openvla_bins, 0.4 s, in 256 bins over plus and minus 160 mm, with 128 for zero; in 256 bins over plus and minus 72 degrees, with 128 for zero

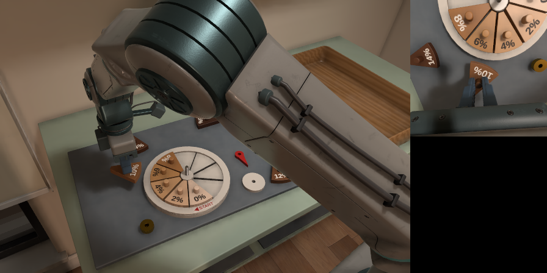R -182 66 740, -3 73 69, 39 64 -66, 12. Base. Camera 639, 3 -73 -69

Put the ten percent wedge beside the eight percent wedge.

175 104 137 130 72 75 0 128 128 128
